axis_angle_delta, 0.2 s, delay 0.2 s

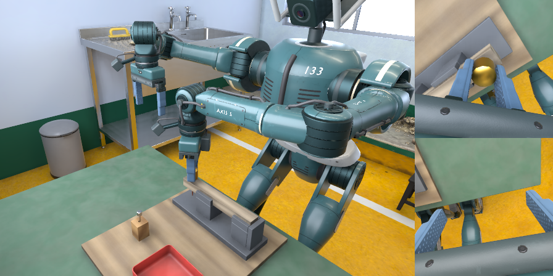R 387 -305 233, 0 1 -100, -1 -100 -1, 110. L 417 -75 118, 0 0 -100, -78 -63 0, 29. Base. Camera 851 422 563, -62 -64 -46, -72 69 2

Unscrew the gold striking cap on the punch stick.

right position: 0.1 0.0 0.0
left position: 0.1 0.0 0.0; rotation: 0.00 -0.01 1.00 52.7; gripper: 0.0
base: 0.0 0.0 0.0
